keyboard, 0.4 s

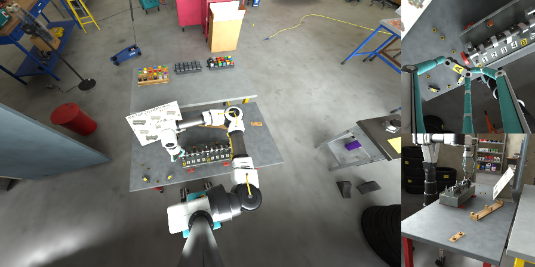R -165 917 292, -1 100 0, 67 0 -74, 54, tips 0 -71 200, 10 7 201, -15 7 202. Base. Camera 1134, 0 89 46, 100 0 0

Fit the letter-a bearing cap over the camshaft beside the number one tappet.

> d22 f4 w3 e21 x15
